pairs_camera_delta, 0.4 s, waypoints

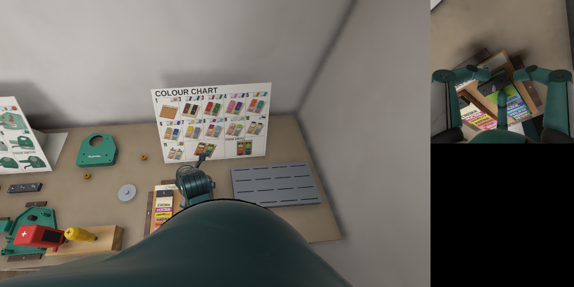R -72 179 719, 8 53 85, 56 68 -48, 45, tips 0 -31 136, 26 15 136, -27 15 136. Base. Head 9 57. Camera 723, 0 -54 -84

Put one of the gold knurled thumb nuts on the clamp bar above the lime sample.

position x=+0 y=-8 z=-12 grip=+1 thumb thumb_x=+0 thumb_y=+0 thumb_z=+0 index index_x=+0 index_y=+0 index_z=+0 middle middle_x=+0 middle_y=+0 middle_z=+0 | base forward=+0 left=+0 turn_left=+0.0 | head pan=-0.2 tilt=+0.0
